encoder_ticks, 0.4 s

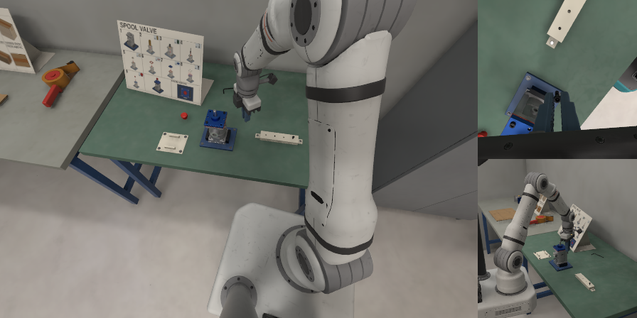R joints -34 29 110 0 42 -98, 470 281 179, -1 -1 -100, -74 -68 1, 8. Torso joints 555. Camera -14 168 767, 45 13 -88, 28 -96 0
1656,2380,3297,2048,2522,931,8,555

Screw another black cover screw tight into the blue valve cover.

1581,2383,3258,2049,2556,615,0,555
